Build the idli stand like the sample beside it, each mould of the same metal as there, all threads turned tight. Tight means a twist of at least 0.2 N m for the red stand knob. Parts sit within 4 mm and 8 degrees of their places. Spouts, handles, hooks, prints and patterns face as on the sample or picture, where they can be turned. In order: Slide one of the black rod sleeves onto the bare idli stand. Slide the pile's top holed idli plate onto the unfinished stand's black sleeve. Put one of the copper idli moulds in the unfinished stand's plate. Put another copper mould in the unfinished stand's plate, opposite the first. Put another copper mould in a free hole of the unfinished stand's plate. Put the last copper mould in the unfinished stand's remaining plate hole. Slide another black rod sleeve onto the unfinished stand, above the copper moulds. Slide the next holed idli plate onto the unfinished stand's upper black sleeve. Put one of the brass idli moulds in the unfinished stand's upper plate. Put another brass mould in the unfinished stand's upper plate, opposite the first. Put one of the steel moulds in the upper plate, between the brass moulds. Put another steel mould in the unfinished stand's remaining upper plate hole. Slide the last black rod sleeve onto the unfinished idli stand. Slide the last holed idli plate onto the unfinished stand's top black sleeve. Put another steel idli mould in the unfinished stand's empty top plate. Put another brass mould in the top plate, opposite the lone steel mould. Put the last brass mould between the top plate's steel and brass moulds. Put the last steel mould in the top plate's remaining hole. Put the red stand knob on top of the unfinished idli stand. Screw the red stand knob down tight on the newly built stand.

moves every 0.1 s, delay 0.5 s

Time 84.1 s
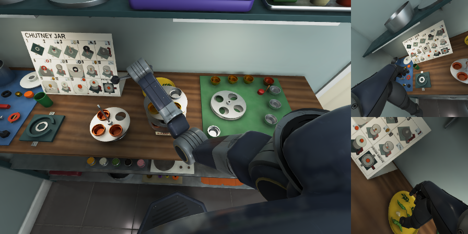C557 R466639388509599514475489596043t515507624i515586625m506544574r490540566l478539559e513618297 L372567301500600500538500408096t515512623i521394624m504394625r487393622l472396602e373565217 E478557

R556500508499510501500
R556500508499510501500
R556500508499510502500
R556500508498510502500
R557500509498510501500
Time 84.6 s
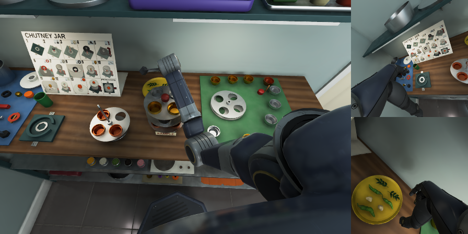C557 R496639394509599511495490599043t515507624i515586625m506544574r490540566l478539559e522622296 L372567301500600500538500408096t515512623i521394624m504394625r487393622l472396602e373565217 E478557

R556499509499509501500
R556499509499509501500
R556499509499509501500
R556499509499509502500
R556499509499509502500
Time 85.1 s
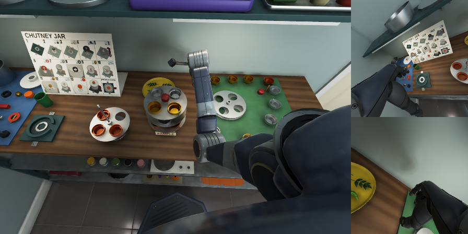C557 R527639398507600506514493599043t515507624i515586625m506544574r490540566l478539559e528623298 L372567301500600500538500408096t515512623i521394624m504394625r487393622l472396602e373565217 E478557

R556499509499509501500
R556499509499509501500
R556499510500509502500
R555500510500508502500
R552501509500508501500
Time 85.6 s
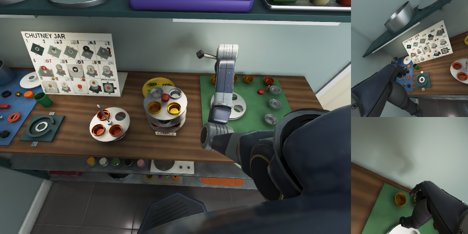C557 R557639403505600502531496595043t515507624i515586625m506544574r490540566l478539559e534620305 L372567301500600500538500408096t515512623i521394624m504394625r487393622l472396602e373565217 E478557

R547501508500507501500
R538503506500506501500
R528505504501504501500
R517509502501503500500
R509510500
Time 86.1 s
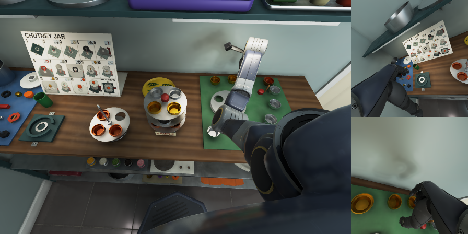C557 R587639409502600500546499589043t515507624i515586625m506544574r490540566l478539559e544612316 L372567301500600500538500408096t515512623i521394624m504394625r487393622l472396602e373565217 E478557

R503508500
R501505499500500500500
R500502499
hold
hold
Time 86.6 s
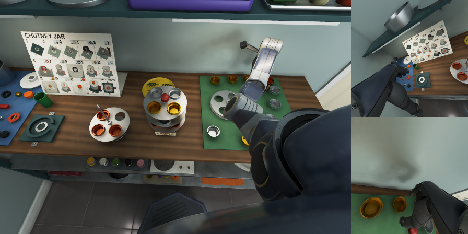C557 R602643412500600500554500584043t515507624i515586625m506544574r490540566l478539559e554605321 L372567301500600500538500408096t515512623i521394624m504394625r487393622l472396602e372565217 E478557

hold
hold
hold
R499499498
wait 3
B498495500
B492484500
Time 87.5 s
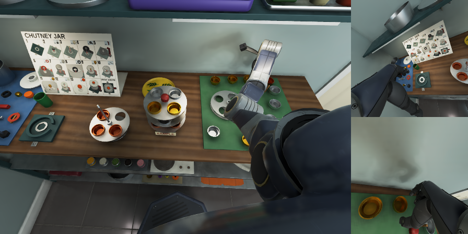C557 R603645412500600500554500584043t515507624i515586625m506544574r490540566l478539559e554605321 L372567301500600500538500408096t515512623i521394624m504394625r487393622l472396602e372565217 E478557

B485469500
B481458500
B479454500
B481459500
B486469501
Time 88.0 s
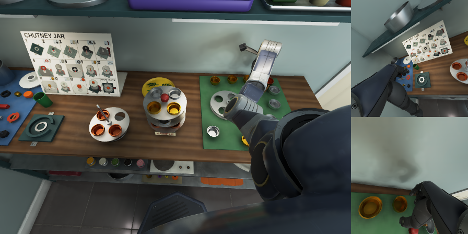C557 R603644412500600500554500584043t515507624i515586625m506544574r490540566l478539559e555605321 L372567301500600500538500408096t515512623i521394624m504394625r487393622l472396602e373565217 E478557

B493485501
hold
hold
hold
hold
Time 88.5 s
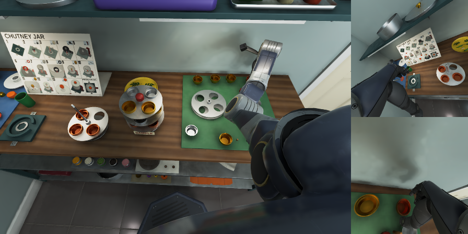C557 R601646412499600500554500584043t515507624i515586625m506544574r490540566l478539559e549605321 L372566301499600500538500408096t515512623i521394624m504394625r487393622l472396602e367565217 E477557

hold
hold
hold
hold
hold
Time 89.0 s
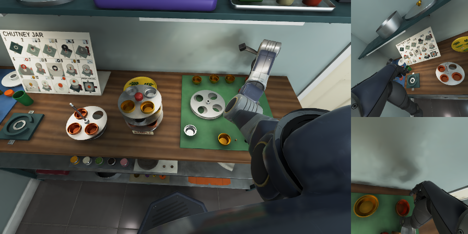C557 R603644412501600500554500584043t515507624i515586625m506544574r490540566l478539559e556605321 L372568301501600500539500408096t515512623i521394624m504394625r487393622l472396602e374565217 E478557

R500507499
R502516499
R502521499
R502520499
R501516498
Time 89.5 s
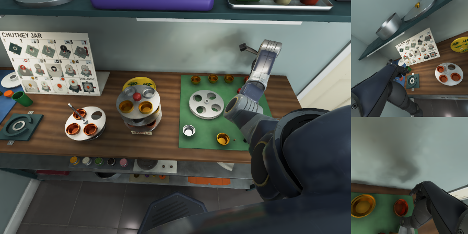C557 R603645412500600500554500584043t515507624i515586625m506544574r490540566l478539559e554605321 L372567301500600500538500408096t515512623i521394624m504394625r487393622l472396602e372565217 E478557

R500510498t500504500i500496500
R500504499t500505500i500495500
Ri500495500
Rt500504500i500495500
Rt500503500i500495500
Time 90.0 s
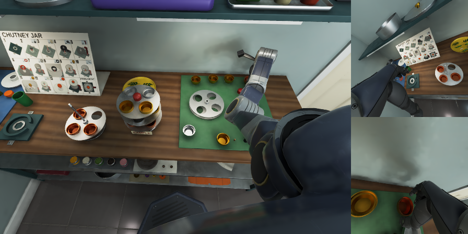C557 R603654412500600500554500584043t515507624i515586625m506544574r490540566l478539559e555606320 L372567301500600500538500408096t515512623i521394624m504394625r487393622l472396602e372565217 E478557

Rt500499500i500499500
Rt501504500i501496500r500500499
Rt501509499i501492499m500500497r500500497l501500498
Rt500512499i501489499
R500498499t500511499m500500497r500500497l501500497
R500492499t500513499i501487499m500500497r500500497
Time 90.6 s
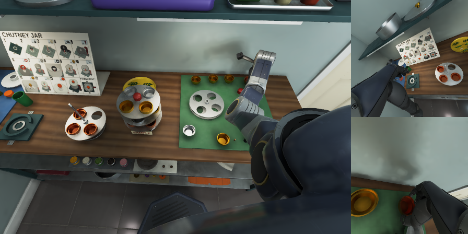C557 R603656412500600500554500584035t515512624i514580625m506544574r490540566l478539559e555606320 L372567301500600500538500408096t515512623i521394624m504394625r487393622l472396602e372565217 E478557

R500485499m500500497r500500497l500500498
R500479499m500500497r500500497l500500498
R500476498m500500497r500500497l500501498
R501477499
R501481499m500500497r500501498l500501498
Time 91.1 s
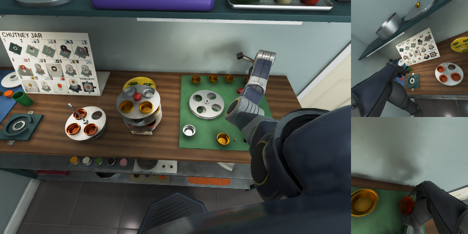C557 R603655412500600500554500584033t515513624i515579625m506544570r490540563l479539556e555606320 L372567301500600500538500408096t515512623i521394624m504394625r487393622l472396602e372565217 E478557

R500489499
R500497499
Rm500501498r499501499l500501498
hold
hold
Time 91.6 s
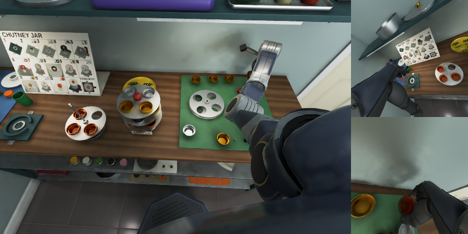C557 R603644412500600500554500584033t515513624i515578626m506544566r490540559l479540553e555605321 L372567301500600500538500408096t515512623i521394624m504394625r487393622l472396602e372565217 E478557

Rr500501499 B502504500
B506515500
B513529500
B518540500
B520546501
B519544501
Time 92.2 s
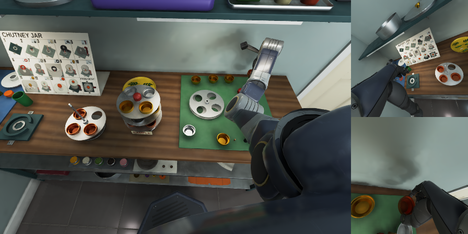C557 R603643412500600500554500584033t515513624i515578626m506545563r490541557l478542551e555605321 L372567301500600500538500408096t515512623i521394624m504394625r487393622l472396602e372565217 E478557

B515534501
B509519500
hold
hold
hold
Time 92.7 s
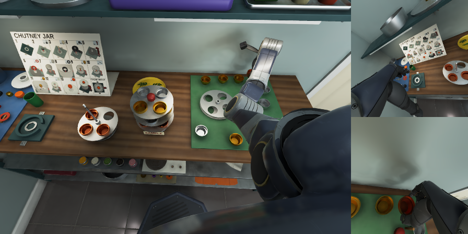C557 R602643412500600500554500584033t515513624i515578626m506545563r490542556l478542551e554605321 L371567301500600500538500408096t515512623i521394624m504394625r487393622l472396602e372565217 E478557

hold
hold
hold
hold
hold
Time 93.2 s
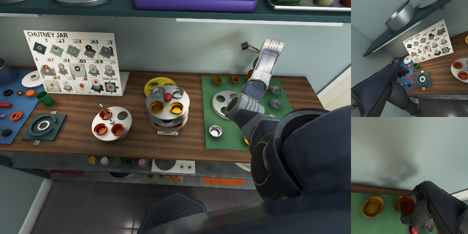C557 R604643412500600500554500584033t515513624i515578626m507545563r490542556l478542551e555604321 L373566301500600500538500408096t515512623i521394624m504394625r487393622l472396602e373564217 E478557

hold
R501500499
R497497499
R490491497500498500500
R480489495500496500500
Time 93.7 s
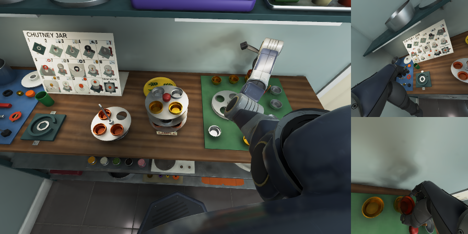C557 R603643412500600500554500584033t515513624i515578626m507545563r490542556l478542551e555605321 L372567301500600500538500408096t515512623i521394624m504394625r487393622l472396602e373565217 E478557

R470493493500494500500
R461497491500493500500
R453498490500491500500
R448498489500490500500
R447499488500490500500
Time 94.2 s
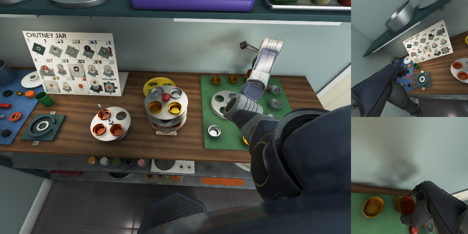C557 R601642412500600500553500585033t515513624i515578626m507545563r490542556l478542551e554605321 L372567301500600500538500408096t515512623i521394624m504394625r487393622l472396602e372565217 E478557

R448499488500490501500
R448499489499490501500
R448499489499490500500
R448499489500490500500
R448499489500490501500
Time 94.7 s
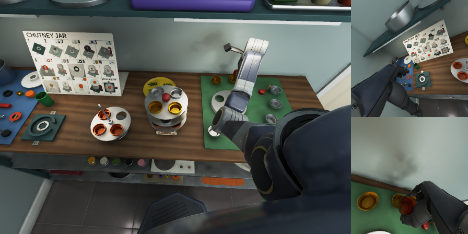C557 R579640407501600500540499592033t515513624i515578626m507545563r490542556l478542551e543613314 L372567301500600500538500408096t515512623i521394624m504394625r487393622l472396602e372565217 E478557

R447499489500490501500
R448499489500490500500
R448499489500490500500
R448498489500490501500
R448499489500490501500
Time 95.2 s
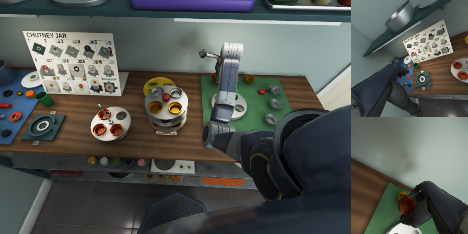C557 R550639401501600500522500598033t515513624i515578626m507545563r490542556l478542551e535620305 L372567301500600500538500408096t515512623i521394624m504394625r487393622l472396602e373565217 E478557

R449499489500490500500
R448499489499490500500
R448498489499490501500
R448499489500490501500
R448499489501490500500
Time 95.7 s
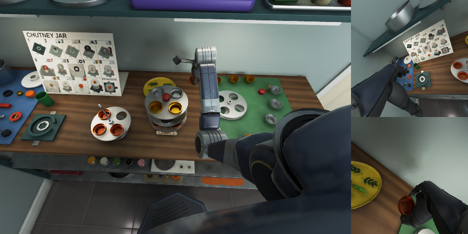C557 R521639396500600501503499600033t515513624i515578626m507545563r490542556l478542551e529622300 L372567301500600500538500408096t515512623i521394624m504394625r487393622l472396602e373565217 E478557

R449499489500491500500
R449498489500490501500
R448498489500490501500
R448499489500490500500
R449498489500490500500
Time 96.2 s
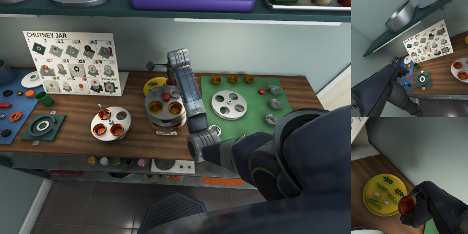C557 R492639390500600500484500599033t515513624i515578626m506545563r490542556l478542551e523621299 L372567301500600500538500408096t515512623i521394624m504394625r487393622l472396602e373565217 E478557

R449498489500490501500
R449499489500490501500
R450499487501490501500
R451498483501489501500
R460498475500488501500
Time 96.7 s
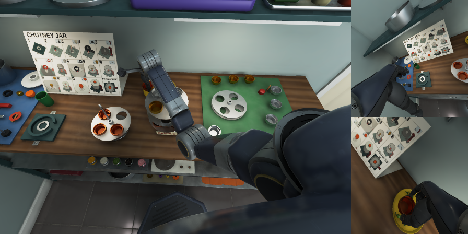C557 R463638384501600500466500594033t515513624i515578626m507545563r490542556l478542551e514616300 L372567301500600500538500408096t515512623i521394624m504394625r487393622l472396602e373565217 E478557

R479498462500486500500
R498499454500486500500
R513499456500489501500
R520499463500492501500e516524478
R520500471499494500500
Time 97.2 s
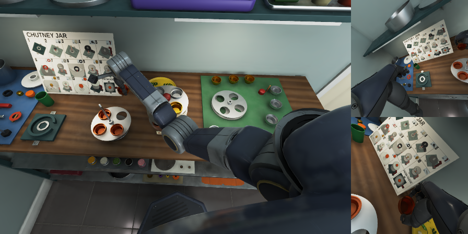C557 R435638377500600500448500586033t515513624i515578626m507545563r490542556l478542551e504607303 L372567301500600500538500408096t515512623i521394624m504394625r487393622l472396602e373565217 E478557

R516501478499495500500
R511502484500496500500
R508502489
R505502494
R503502498499499500500
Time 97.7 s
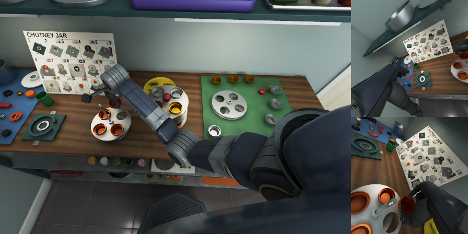C557 R433638356500600501431499572033t515513624i515578626m507545563r490542556l478542551e508617293 L373567301500600500538500408096t515512623i521394624m504394625r487393622l472396602e373565217 E478557

R502501499
R502500500500500500500
hold
hold
hold
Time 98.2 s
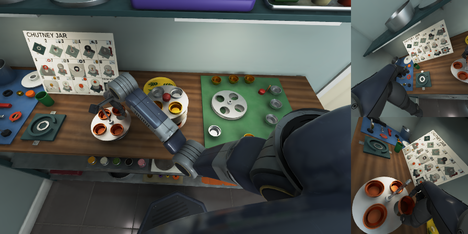C557 R438639348500600501427499568033t515513624i515578626m507545563r490542556l478542551e513622288 L372567301500600500538500408096t515512623i521394624m504394625r487393622l472396602e373565217 E478557

hold
R502499500
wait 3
R501506499
R500513500
R500516500
R500515499
R501511499
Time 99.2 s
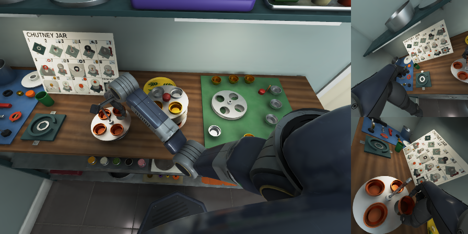C557 R438639348500600500426500568033t515513624i515578626m507545563r490542556l478542551e513622288 L372567301500600500538500408096t515512623i521394624m504394625r487393622l472396602e373565217 E478557

R501507499t500509499i501490499r500501500
R502504500t500503500i500497500
Rt500499500i500501500r500499500
R501500499t500498500i500502500r500499500
Rt500497500i500503500
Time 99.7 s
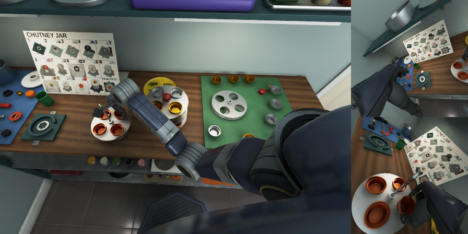C557 R438646349500600500426500568033t515513624i515578626m507545563r490542556l478542551e515623287 L372567301500600500538500408096t515512623i521394624m504394625r487393622l472396602e373565217 E478557

Rt500496500i500504500
Rt500497500i500504500m500499505r500500503l500499503
Rt500499500m500499506r500499504
R502497500t500499500i500503500m500500507r500499507l501498506
R502489500m500500506l500499503
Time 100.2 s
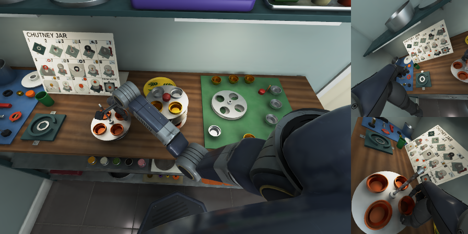C557 R438648348500600500426500568037t515511624i515581626m506545563r490542556l478542551e515623286 L372567301500600500538500408096t515512623i521394624m504394625r487393622l472396602e373565217 E478557

R503479498m500500505r500499504
R507471493500498500500r500500502l500500502
R514465487501497501500m500500502r500500502
R523462479501496502500
R530463473501494503500t500503500i500499500l501499502
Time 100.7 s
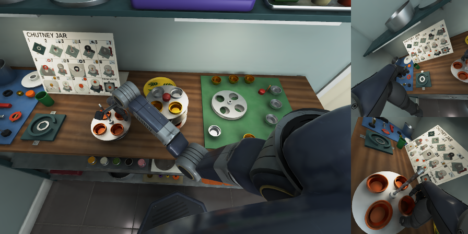C557 R438647348500600500426500568042t515508625i515586626m507544570r490541562l478540555e515623286 L372567301500600500538500408096t515512623i521394624m504394625r487393622l472396602e373565217 E478557

R535464473501492503500t500511500i500491500
R539466475501491504500t500511500
R544470479501490505500t500510500i500491500
R548473484502490505500t500509500i500489500
R553479490502491505500t500507500i500493500
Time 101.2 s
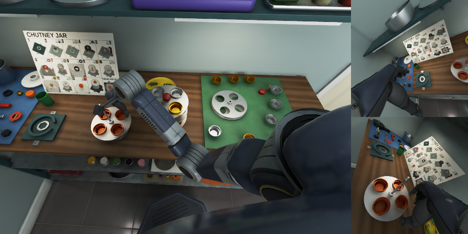C557 R445630342497600502423497564043t515507624i515587626m506544574r490540566l478540558e516624286 L372567301500600500538500408096t515512623i521394624m504394625r487393622l472396602e373565217 E478557

R556485496501491505500t500503500i500494500
R557492501501493505500i500495499
R558498506501496504500t500501500i500498500
R558503509500499503500
R557506512500501503500i500501500
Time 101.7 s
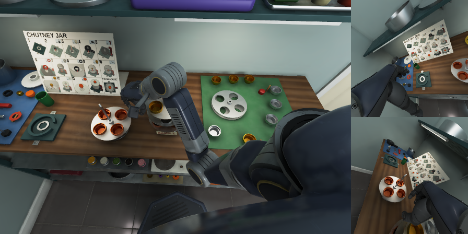C557 R467613331488599505414487550021t515522625i515572626m507544574r490540566l479539559e524628283 L372567301500600500538500408096t515512623i521394624m504394625r487393622l472396602e373565218 E478557

R556508512500503502500
R556510511499505502500
R556511510499509502500
R555513509500512501500
R555514507500515500500
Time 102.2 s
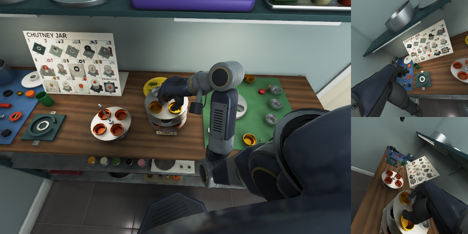C557 R496611333479598506412479543016t515525625i515569626m507544574r490540566l479539559e533630281 L372567301500600500538500408096t515512623i521394624m504394625r487393622l472396602e373565217 E478557

R554514505499517500500
R554515503498518500500
R553515500498519499500
R551515497498519498500
R549515494497518498500
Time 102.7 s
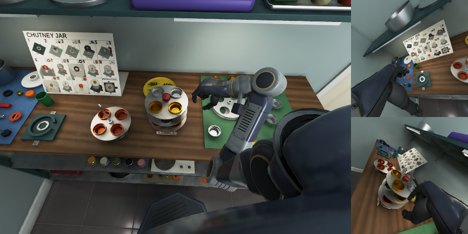C557 R526617339476597509421476556016t515525625i515569626m507544574r490540566l479539559e538631280 L372567301500600500538500408096t515512623i521394624m504394625r487393622l472396602e373565217 E478557

R550516491496518499500
R551517490496517499500
R552518488496516499500
R552517487496515499500
R551517486496514500500
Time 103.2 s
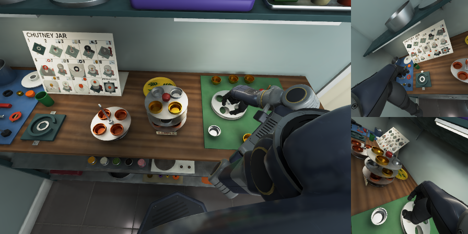C557 R554626340481597513444479580016t515525625i515569626m507544574r490540566l479539559e541632276 L372567301500600500538500408096t515512623i521394624m504394625r487393622l472396602e372565217 E478557

R551516486497512500500
R552515485496511500500
R552513484495510500500
R549510484495507499500
R544508484494505499500
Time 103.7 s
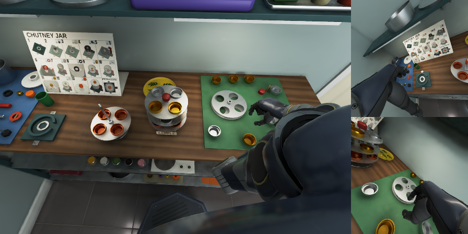C557 R582635334485598510471486595016t515525625i515569626m507544574r490540566l479539559e544632279 L372567301500600500538500408096t515512623i521394624m504394625r487393622l472396602e372565218 E478557

R536507486494504500500
R527507488495502500500
R517509492497501499500
R509511496
R503510498
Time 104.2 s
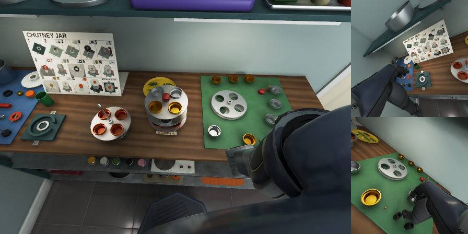C557 R609642326486599505488493599016t515525625i515569626m507544574r490540566l479539559e555628289 L372567301500600500538500408096t515512623i521394624m504394625r487393622l472396602e372565218 E478557

R500506499
hold
hold
R501500499
hold
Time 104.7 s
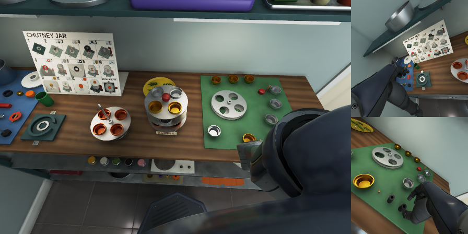C557 R620648321486599499492500600016t515525625i515569626m507544574r490540566l479539559e564625292 L372567301500600500538500408096t515512623i521394624m504394625r487393622l472396602e372565218 E478557

R500501499
R499507500
R499514500t500505500i500495500
R500515499t500506500i500494500
R500511499t500506500i500494500
R500505499t500505500i501494500
Rt500505500i501494500
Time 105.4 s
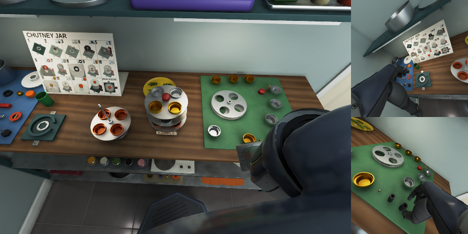C557 R620649321486599499492500600016t515525625i515569626m507544574r490540566l479539559e563625291 L372567301500600500538500408096t515512623i521394624m504394625r487393622l472396602e372565218 E478557

Rt500503500
Rt501505498i501495498m500500499
Rt501508497i501492497m500500497r500500497l500501498
Ri501493497l501500497
Rt501509498i501492498m500500497r500500497l501500497
